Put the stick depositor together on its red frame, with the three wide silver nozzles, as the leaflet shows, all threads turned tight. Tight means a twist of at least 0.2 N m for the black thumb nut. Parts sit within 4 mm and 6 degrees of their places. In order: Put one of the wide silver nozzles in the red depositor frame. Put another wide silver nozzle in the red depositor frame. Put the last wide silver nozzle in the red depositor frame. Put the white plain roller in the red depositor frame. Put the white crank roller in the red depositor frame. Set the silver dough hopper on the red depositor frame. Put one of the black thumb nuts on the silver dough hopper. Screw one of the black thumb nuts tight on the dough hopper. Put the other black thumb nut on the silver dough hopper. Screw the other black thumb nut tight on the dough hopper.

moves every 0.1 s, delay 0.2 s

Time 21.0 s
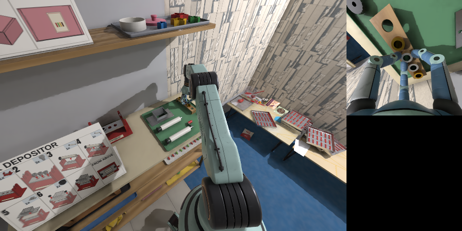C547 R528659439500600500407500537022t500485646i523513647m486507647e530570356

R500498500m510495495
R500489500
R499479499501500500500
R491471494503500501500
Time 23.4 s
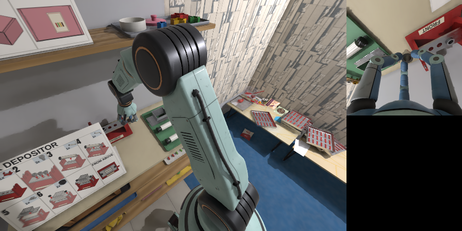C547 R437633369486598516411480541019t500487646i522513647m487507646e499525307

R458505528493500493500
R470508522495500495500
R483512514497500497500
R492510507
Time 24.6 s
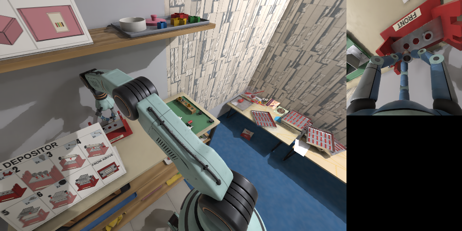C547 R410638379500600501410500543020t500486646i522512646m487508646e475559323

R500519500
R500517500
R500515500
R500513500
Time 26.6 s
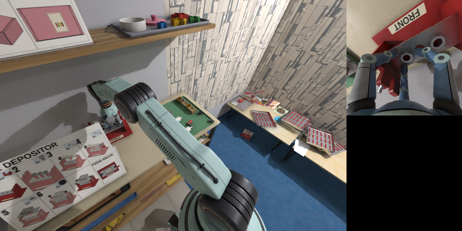C547 R410653380499600500410500543042t500473646i529516646m477513646e473565325

R498500498
hold
R499500499
hold
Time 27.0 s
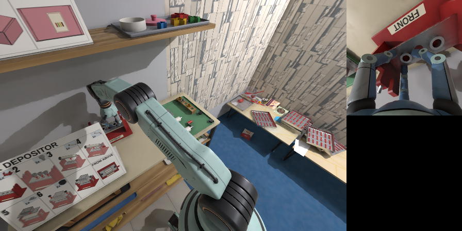C547 R410653380499600500410500543038t500473647i524513646m477514646e473565325

hold
R500499500t500498500i501501500m499501500
R500490500i502501500m498501500
R500478500t500498500
R500467499
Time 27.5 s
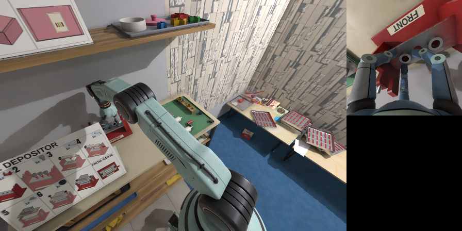C547 R409653379499600500410500543038t500473647i524513646m476514646e473565325

R503461501
R517466506504500503500
R534476511509500508500
R550487515513500510500
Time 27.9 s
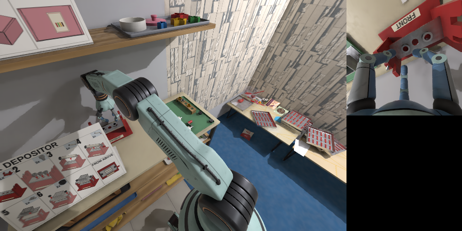C547 R411638380498600501410498543042t500471647i526514646m475515646e475559323

R558496519515499511500
R558502523513499509500
R556504526510500506500
R554506531508500502500
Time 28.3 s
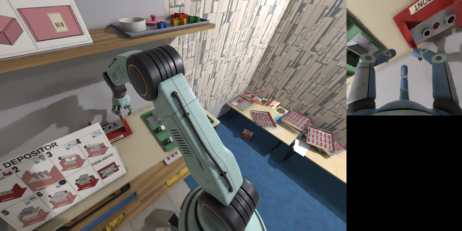C547 R432633388483596520411476540042t500471647i526514646m475515646e492536318

R551506534506500499500
R550507536504500497500
R549508537502500496500
R549508536500500496500
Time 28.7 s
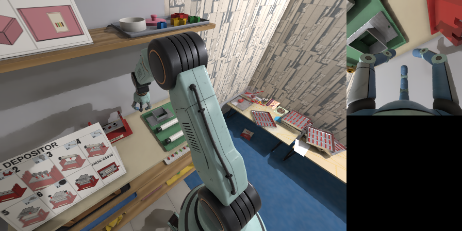C547 R455635402480593530412470537042t500471647i526514646m475515646e504530319

R549509536499500496500
R550509536498500496500
R550509535496499496500
R550510534494499495500
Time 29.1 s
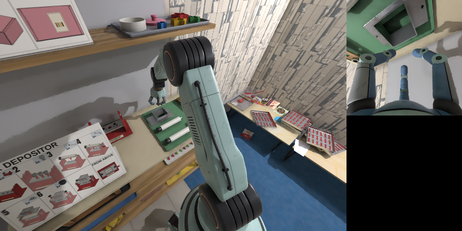C547 R477639418486594530410475536042t500471647i526514646m475515646e510534328

R551511534492500495500
R551512534490500495500
R551512534490499495500
R548511531490499495500
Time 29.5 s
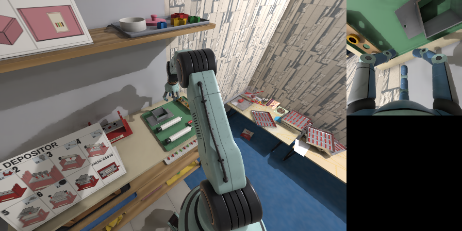C547 R497643431491597521409484537042t500471647i526514646m475515646e518545341

R542510527491499496500
R528512518495500497500
R513514509498500499500
R504508503
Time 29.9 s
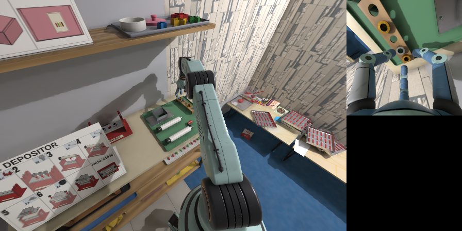C547 R520648445498600504407497538042t500471647i526514646m475515646e527568355

R501503501
hold
R499501500500500499500
R499500500
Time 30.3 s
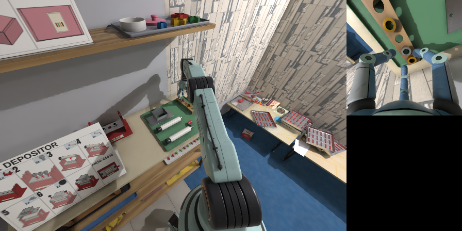C547 R522651446499600503407498538042t500471647i526514646m475515646e529576358

hold
R500501501
R500509501
R500516501
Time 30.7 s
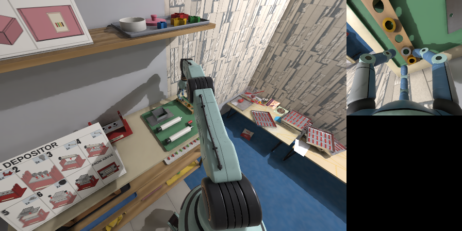C547 R522651446500600503407498538042t500471647i526514646m475515646e529576358

R500517501
R500513500
R500508500
hold
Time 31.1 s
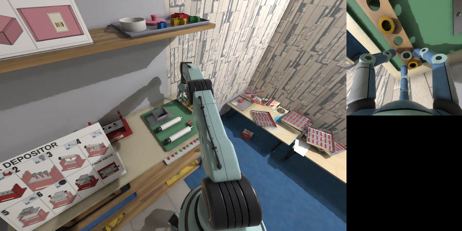C547 R522657447500600503407498538042t500471647i526514646m475515646e528579359

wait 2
Rt500505500i496498500m504498500
hold
Rt500505500i496498500m504498500
Rt500505500i496498500m504498500
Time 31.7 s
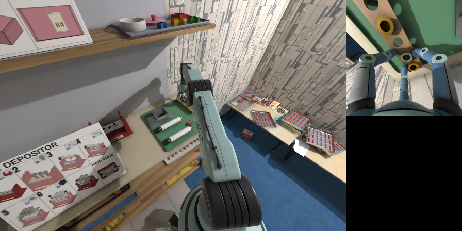C547 R522659447500600503407498538042t500471647i526514646m475515646e528580359

Rt500505500i500501500m504498500
Rt500505500i500501500m504498500
Rt500505500i501501500m504498500
Rt500505500m504498500
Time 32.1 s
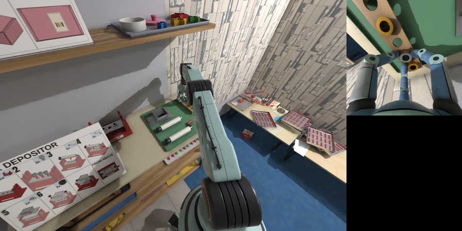C547 R522659447500600503407498538030t500478647i522512647m480512646e528580359

Rt500505500m504497500
Rt500503500m504497500
Rt500499500m504497500
Rt500503499i497498499m502499499
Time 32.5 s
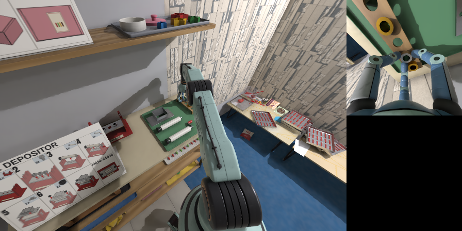C547 R522659447500600503407498538024t500484647i523514647m484509647e528580359

Rt500508496i490494496m508496495
Rt500513494i484491493m514493492
hold
Rt500508496i488493495m510494495
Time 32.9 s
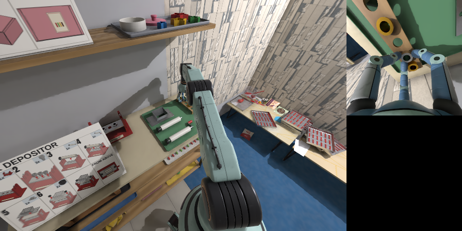C547 R522659447500600503407498538022t500485647i523513647m486508646e528580359

R500494500m510495495
R500484500
R495475496501498501500
R486469490502495501500
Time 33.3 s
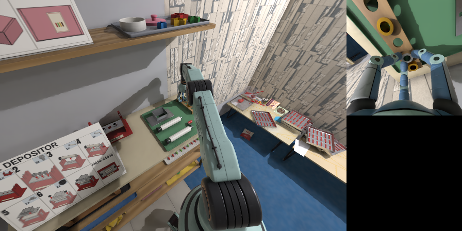C547 R522658447500600503407498538020t500486646i522513646m487507646e528580359

R473472481504490501500
R458482471506484502500
R448488464507481502500t500508496i487493494m511495494
R447489463508480502500t500510495i485492493m513494493
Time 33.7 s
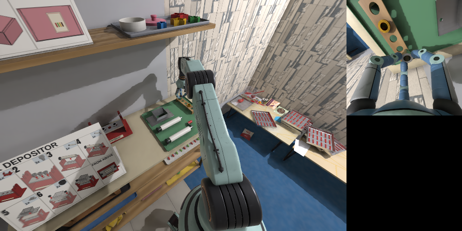C547 R516646443498600507405496530020t500486646i522513646m487507646e525564354

R447489463508480501500t500511495i483491492m514493492
R448490463508480500500i483490492m515493492
R447490463507480500500t500509496i486491494m513495494
R447490463507481500500t500508496i487492494m511496494
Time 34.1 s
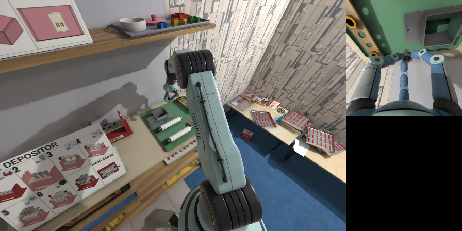C547 R496642429493598516400492504020t500487646i522513646m487507646e516543339

R449489464506481500500t500507497i488492495m511496495
R448488464505481500500i488493495
R449488464504481500500t500508496i487492494m512496494
R449489464503480499500i488493495m511496495
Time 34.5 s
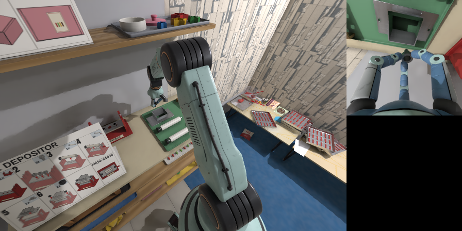C547 R469637411486596526405495470020t500487646i522513646m487507646e508533326

R449489464503481499500i487493494m512496494
R449487464503481500500t500507497i487493495m511496495
R449488463502480499500t500508496i487492494m512496494
R449488464503480499500t500509496i485491493m513495493
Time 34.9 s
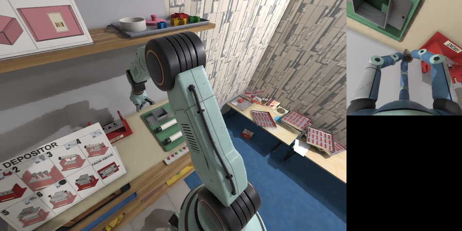C547 R446631395480594527418499443020t500487646i522513646m487507646e502529316

R447493468500481497500t500508496i487492494m512496494
R444500475495482493500t500507497i487493495m511496495
R449509486491485489500t500508496i486493494
R459513496489489488500t500509496i484492493m513495494
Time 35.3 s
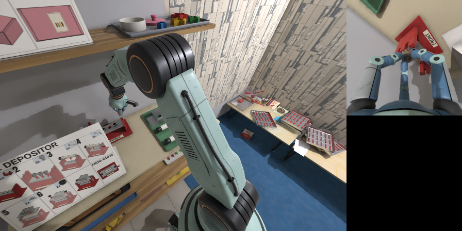C547 R423626380476594523438503422020t500487646i522513646m487508646e494529311

R467515502488492488500t500511494i482490491m516494491
R478517502491494491500
R488518501495496495500
R495512501t500509496i484491493m514495493
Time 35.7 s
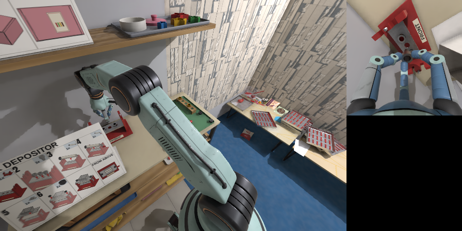C547 R405631375491600505453500412020t500487646i521514646m487508646e476552319

R498505501499500500500t500506498i488493495m511497495
Ri487493494
Rt500507497
hold
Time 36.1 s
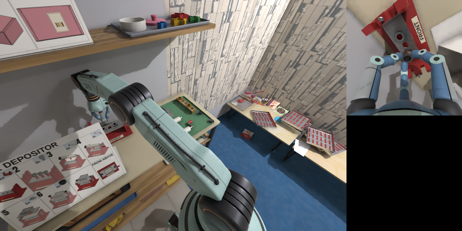C547 R401637375496600500457499410019t500487646i522514646m487508646e471563322

R501499500
R501503500500499500500
R500512501500497500500
R499519502501496499500
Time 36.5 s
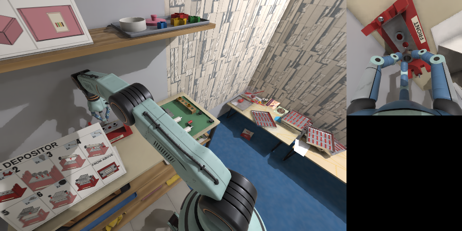C547 R401637375496600500456498410020t500487646i522514646m487508646e471563322

R499522502501497499500
R500521501
R500518500
R500515500
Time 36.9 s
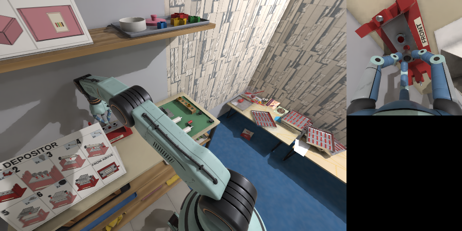C547 R401644376497600500461499408020t500487646i522514646m487508646e470566323

R500514500
R500511500
R500506500
hold
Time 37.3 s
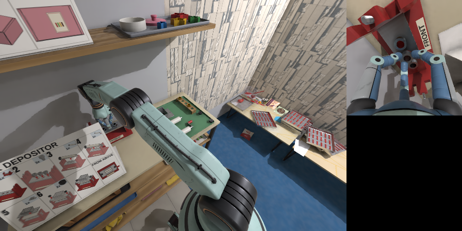C547 R401651376497600500461499408020t500487646i522514646m487508646e469569323

hold
Rt500506497i488494495m509498496
Rt500503499i495497499m504499499
Rt500499500i501500500m499500500
Rt500497500i502501500m498501500
